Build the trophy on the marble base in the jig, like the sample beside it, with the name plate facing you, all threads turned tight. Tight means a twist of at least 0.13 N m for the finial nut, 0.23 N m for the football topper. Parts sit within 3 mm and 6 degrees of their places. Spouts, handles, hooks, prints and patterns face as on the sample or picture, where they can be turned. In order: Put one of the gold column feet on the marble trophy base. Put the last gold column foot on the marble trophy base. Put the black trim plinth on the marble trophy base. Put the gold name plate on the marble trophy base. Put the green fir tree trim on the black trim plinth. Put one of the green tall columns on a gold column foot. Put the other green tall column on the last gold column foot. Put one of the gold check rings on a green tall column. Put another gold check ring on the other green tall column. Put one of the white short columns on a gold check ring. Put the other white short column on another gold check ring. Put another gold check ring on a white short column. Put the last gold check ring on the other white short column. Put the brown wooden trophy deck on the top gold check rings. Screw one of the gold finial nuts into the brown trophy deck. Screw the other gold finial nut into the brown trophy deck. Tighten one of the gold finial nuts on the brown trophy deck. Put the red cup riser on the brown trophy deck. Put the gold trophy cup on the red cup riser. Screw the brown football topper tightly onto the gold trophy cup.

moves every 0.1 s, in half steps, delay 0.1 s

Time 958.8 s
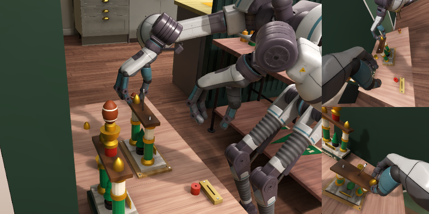C529 R486629492500600500409500459028t519532654i534580654m509581654e496610613 L541607425500600500586500449039t522472653i533413654m509412654e664596401

R505500503t502502500
Rt500501500
Rt499500500
hold
R495500497
R487500494
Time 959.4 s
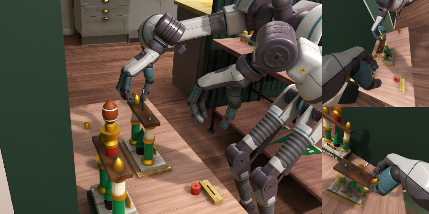C529 R487629493500600500409500459026t522535653i534581655m509581654e496610613 L541607425500600500586500449039t522472653i533413654m509412654e664596401

R489500488
R498500479
R516502477
R536502484t501505499
R534500497t501504500
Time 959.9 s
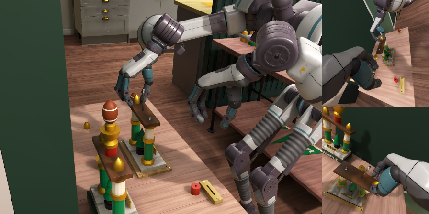C529 R487629489500600500409500459029t521532653i534581655m509581654e496610609 L541607425500600500586500449039t522472653i533413654m509412654e664596401

R511500512t500501500
R493500524e499496526
R490500532t500499500m500497499e498494530
R491500530m500496499
R488502528m500495499
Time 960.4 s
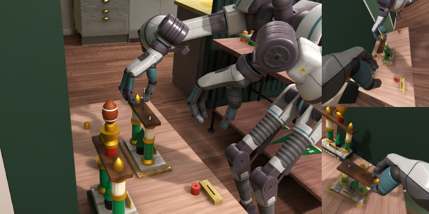C529 R489629492499600500409499459027t521535653i534581655m509584655e496610612 L541607425500600500586500449039t522472653i533413654m509412654e664596401

R487500525
R488500528i499498499m500499500
R484500513i499496498m500501500
R477500484m500502500
R484500464
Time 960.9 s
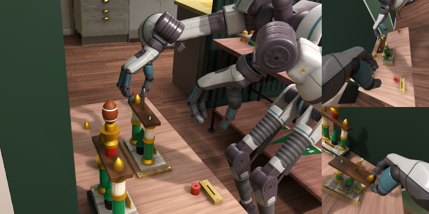C529 R486629498500600500409500459026t521535653i534582655m509580654e497611618 L541607425500600500586500449039t522472653i533413654m509412654e664596401

R499500463i500500501
R510500468i500501501e498494472
R513500468t504503500e499494470
R521500473t505506499e501498474
R536500484t504507499e502502480
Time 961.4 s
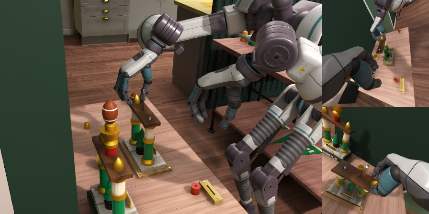C529 R486629490500600500409500459031t519530654i534581655m509581654e496610611 L541607425500600500586500449039t522472653i533413654m509412654e664596401

R533502501t502504499
R511500515t499500500
R493500524
R490500532m500497500
R490500532
